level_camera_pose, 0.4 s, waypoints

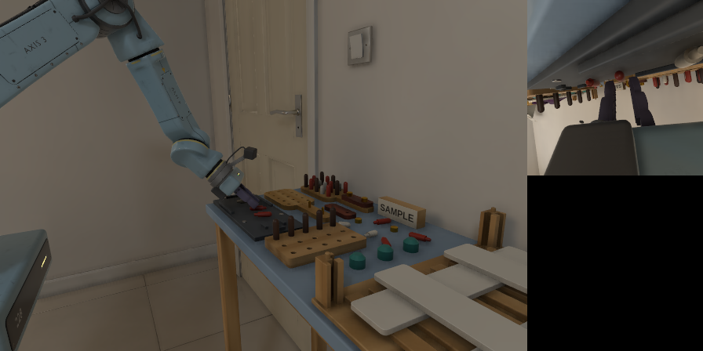R -36 244 763, 71 70 -4, 5 0 100, 18. Base. Camera 278, -1 23 97, 100 4 0
R491561441571570496505500600018 B500500500

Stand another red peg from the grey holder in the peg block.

R491563441
